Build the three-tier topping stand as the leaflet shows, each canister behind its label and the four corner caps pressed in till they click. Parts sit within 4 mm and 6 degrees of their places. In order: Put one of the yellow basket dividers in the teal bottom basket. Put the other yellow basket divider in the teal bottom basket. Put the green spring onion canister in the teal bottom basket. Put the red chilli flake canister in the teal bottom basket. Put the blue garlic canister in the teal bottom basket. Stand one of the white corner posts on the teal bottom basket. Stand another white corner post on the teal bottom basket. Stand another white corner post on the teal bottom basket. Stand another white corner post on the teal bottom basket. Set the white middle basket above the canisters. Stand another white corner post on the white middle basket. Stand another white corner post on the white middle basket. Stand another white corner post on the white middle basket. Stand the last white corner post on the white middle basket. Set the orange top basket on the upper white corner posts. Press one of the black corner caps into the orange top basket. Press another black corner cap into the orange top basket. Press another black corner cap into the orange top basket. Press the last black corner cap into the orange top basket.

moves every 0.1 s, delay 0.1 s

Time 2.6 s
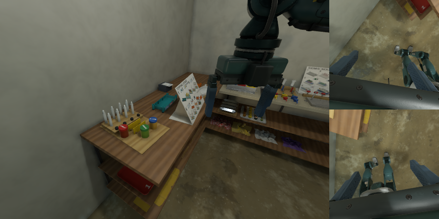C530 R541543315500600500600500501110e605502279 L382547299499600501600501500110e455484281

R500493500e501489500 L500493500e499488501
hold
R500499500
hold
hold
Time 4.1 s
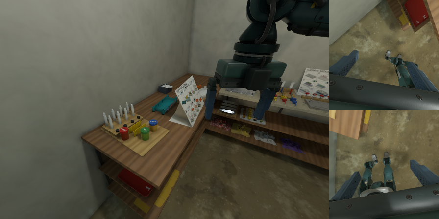C530 R541544315500600500600500501110e605503279 L351572292517597518596480517110e412491280

L462532481507491496500
L463531478508491497500e453520475
L463530475508491497500e455521471
L464529473508490498500e459524470
L464527471508489499500e463525469
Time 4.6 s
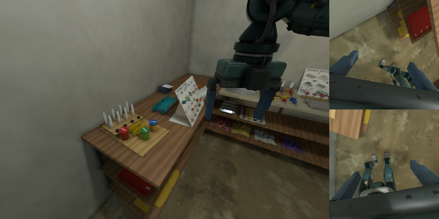C530 R541544315500600500600500501110e605503279 L331589280520592534590469530110e386504267

L465525468509489500500
L467523466509489500500
L468522464509489501500
L467521462508489502500
L468517459508488503500
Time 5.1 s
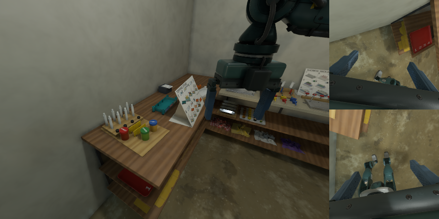C530 R541544315500600500600500501110e605503279 L313602260511585552583464542110e371520248

L469512457507487503500
L469503456507487505500
L468493456506487507500
L469479459506487508500
L471468464505488509500
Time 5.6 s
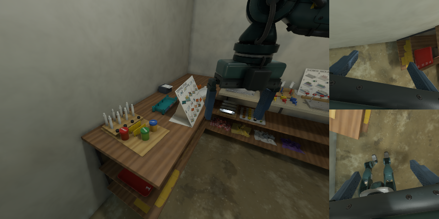C530 R541544315500600500600500501110e605503279 L296601236490577562575465556110e366536234

L473459469505489510500
L476453474504489510500
L478449480503490510500
L479445484502491510500
L481445489501492510500
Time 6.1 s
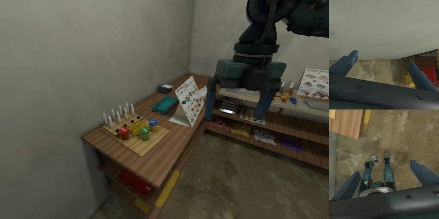C530 R541544315500600500600500501110e605503279 L284577223466570563569473568110e366540229

L482445494501493510500
L484443500500493509500e500506493
L487443507498494508500e500504497
L492442514497494509500e499488514
L497445519498494509500e500476529
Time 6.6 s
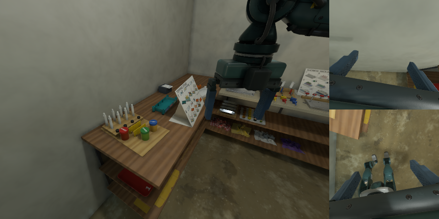C530 R541544315501600500600499501110e605503279 L278548223448565555563485576110e366539230

L502458521498495507500
L507476519498497504500
L509486519499498502500e506488533
L509488519499499502500e508488531
L515491526498500502500
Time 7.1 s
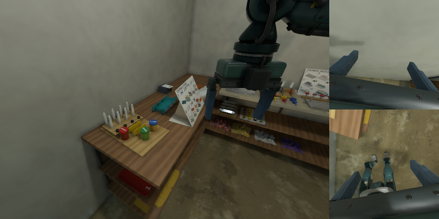C530 R541544315501600500600499501110e605502279 L281534234440562551560492580110e369530248

L523497538497502501500
L528504547497504500500
L529509549498506499500
L529510548498506498500
L530509547498507497500
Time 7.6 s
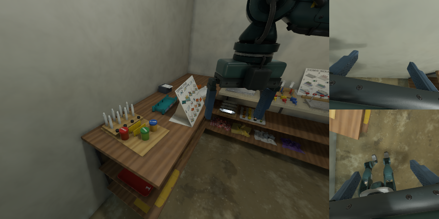C530 R541544315501600500600499501110e605502279 L295536258443564552565496576110e378532273

L532510547498507497500e526504536
L532510546497507497500e532494536
L534510545497507496500e537484534
L536510543497507496500e539482530
L538510541497507495500e541484527
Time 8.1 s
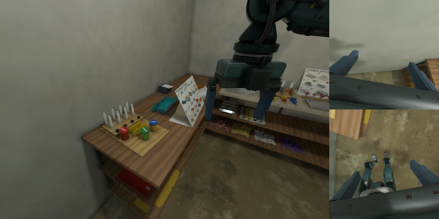C530 R541544315501600500600499501110e605503279 L313542283454570555574495567110e397528292

L539510539496507495500e539490523
L540510538495506496500e541493521
L541510536495506496500e542495518
L543508536495506495500e540501516
L544508534495506496500e540505514
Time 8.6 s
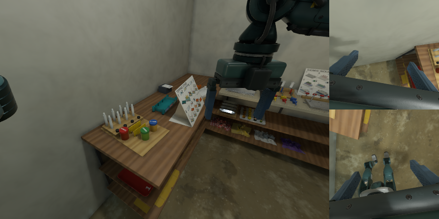C530 R541544315501600500600499501110e605502279 L335547304466577554581494558110e419525304

L545509532494506496500e545499511
L546509531494506496500e545497507
L548508529494506496500
L548508527494505496500
L548508526494505497500
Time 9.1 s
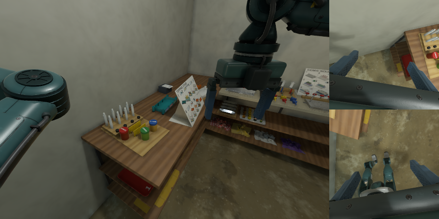C530 R541544315501600500600499501110e605502279 L358551319476584549586495551110e439526308

L549509524494505497500
L550509522494505497500
L551509521494504498500
L552510519495504498500
L552510517495504498500e530531493
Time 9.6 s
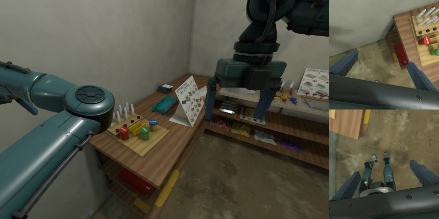C530 R541544315501600500600499501110e605502279 L389557333484590540590496543110e467535306

L545509514495503498500e515547496
L534509510497503498500e504544497
L520506506498502498500e500528498
L508501502e497509500
hold
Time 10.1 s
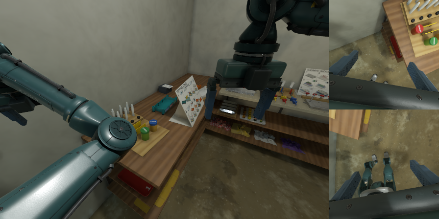C530 R541544315501600500600499501110e605503279 L405560337488593535591496540110e471553304

hold
L497500501500500500460
L487500503500498502460
L475500506499496505460
L460500510497493509460
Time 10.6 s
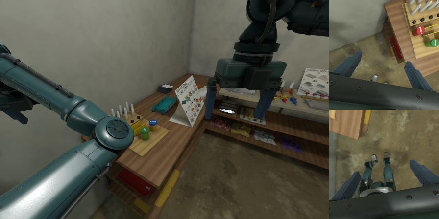C530 R541544315500600500600500501110e605502279 L399560339484593534590500543087e467553306

L449501513497491513460
L445502515497490515460
L448504516497490516461
L456505518498491517500
L462507520499492518500
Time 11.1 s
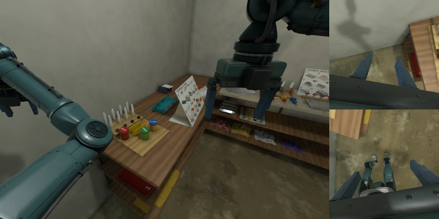C530 R541544315501600500600499501110e605502279 L372562347455586523578526557042e452558308

L470510522501493519500
L477512524502494519500
L483515525504495519500
L488518525505497519500
L493522524506499519500
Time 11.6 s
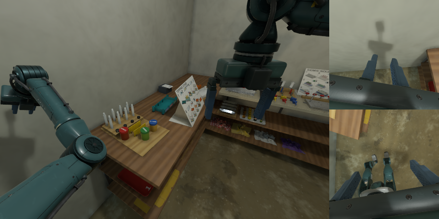C530 R541544315500600500600500501110e605502279 L360569359426565519558547566030e448571305

L497524522508500518500e505532485
L501526520510502517500e506532483
L503527518510504516500
L505528516511507515500
L506529515511509513500
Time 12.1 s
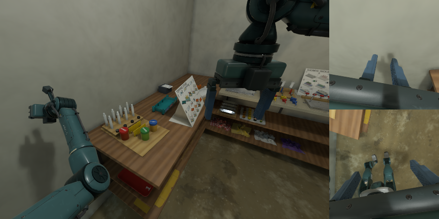C530 R541544315501600500600499501110e605503279 L360584370412535532546551573030e450589295

L508529513511511510500
L509529511512513508500
L510528510511515506500
L510527509510516505500
L511526507510516503500
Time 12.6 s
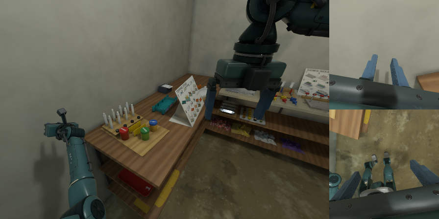C530 R541544315501600500600499501110e605503279 L365599376420513558557543570030e448604281

L511525506509517502500
L512524506508518501500
L512523506507518500500
L512522508506518498500
L512522509504518496500
